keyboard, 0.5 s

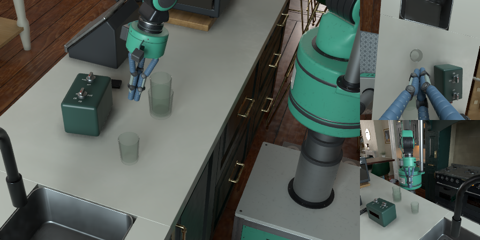R -100 823 1103, -22 97 -12, -84 -25 -49, 3. Camera 1024, 2 63 77, 100 -3 0

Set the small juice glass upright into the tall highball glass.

> a13 f55 s36 i6 q2 l11 z4
